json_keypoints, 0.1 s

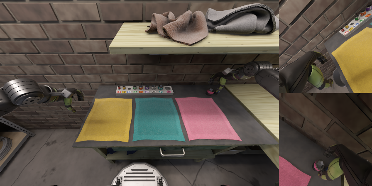R 571 -498 869, 0 1 -100, 100 -1 0, 54, tips 15 12 125, 24 81 125, 6 81 125, -10 40 66, -22 39 59. L 407 328 888, 0 1 -100, -100 1 0, 60, tips 15 -9 124, 24 -84 125, 6 -84 125, -10 -40 66, -22 -39 60. Base. Head 0 45. Camera 102 -1 1279, 71 0 -71, 0 -100 0
{"right": {"points": [571.2, -499.7, 989.2, 533.7, -497.7, 869.3, 608.0, -498.4, 869.1], "thumb": [14.8, 11.9, 124.6], "index": [23.8, 81.3, 125.5], "middle": [6.5, 81.3, 125.4], "ring": [-9.7, 40.2, 65.8], "little": [-21.5, 39.4, 59.2]}, "left": {"points": [407.2, 327.2, 1007.8, 367.1, 328.4, 887.9, 447.0, 327.9, 887.8], "thumb": [14.5, -9.2, 123.8], "index": [23.9, -84.0, 125.3], "middle": [6.4, -84.2, 125.2], "ring": [-10.2, -40.3, 65.9], "little": [-21.7, -38.6, 59.8]}, "base": [0.0, 0.0, 0.000], "head": [-0.001, 0.786]}

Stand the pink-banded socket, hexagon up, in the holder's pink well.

{"right": {"points": [570.4, -499.0, 987.4, 533.0, -497.0, 867.5, 607.2, -497.7, 867.3], "thumb": [14.9, 12.0, 124.7], "index": [23.7, 81.4, 125.4], "middle": [6.4, 81.3, 125.3], "ring": [-9.8, 40.2, 65.9], "little": [-21.3, 39.4, 59.3]}, "left": {"points": [407.1, 327.3, 1007.8, 367.0, 328.4, 887.9, 447.0, 328.0, 887.8], "thumb": [14.6, -9.2, 123.8], "index": [23.9, -84.2, 125.3], "middle": [6.4, -84.3, 125.2], "ring": [-10.3, -40.2, 65.8], "little": [-21.5, -38.6, 59.9]}, "head": [-0.003, 0.785]}
